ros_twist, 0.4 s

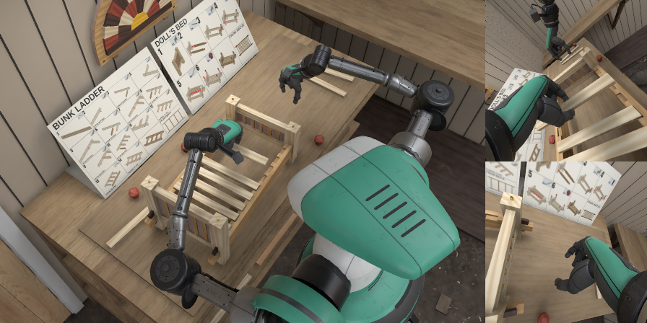R 470 -463 171, -7 13 -99, 91 -39 -12, 33, tips 15 13 124, 15 80 125, 6 43 74, -10 41 66, -21 39 60. L 481 -171 195, 4 -20 -98, -7 98 -20, 10, tips 16 -30 124, 15 -64 125, 6 -45 63, -10 -43 56, -22 -41 51. Base. Camera -38 500 1320, 34 -47 -82, -81 -58 0

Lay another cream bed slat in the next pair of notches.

right_twist: {linear: {x: 0.004, y: -0.225, z: -0.079}, angular: {x: -0.14, y: 0.01, z: -1.08}}
right_gripper: {position: 0.034}
right_thumb: {thumb_x: 0.000, thumb_y: 0.000, thumb_z: 0.000}
right_index: {index_x: 0.000, index_y: 0.000, index_z: 0.000}
right_middle: {middle_x: 0.000, middle_y: 0.000, middle_z: 0.000}
right_ring: {ring_x: 0.000, ring_y: 0.000, ring_z: 0.000}
right_little: {little_x: 0.000, little_y: 0.000, little_z: 0.000}
left_twist: {linear: {x: -0.001, y: -0.001, z: -0.109}, angular: {x: 0.00, y: 0.00, z: 0.00}}
left_gripper: {position: 0.000}
left_thumb: {thumb_x: 0.000, thumb_y: 0.000, thumb_z: 0.000}
left_index: {index_x: 0.000, index_y: 0.000, index_z: 0.000}
left_middle: {middle_x: 0.000, middle_y: 0.000, middle_z: 0.000}
left_ring: {ring_x: 0.000, ring_y: 0.000, ring_z: 0.000}
left_little: {little_x: 0.000, little_y: 0.000, little_z: 0.000}
cmd_vel: {linear: {x: 0.000, y: 0.000}, angular: {z: 0.000}}
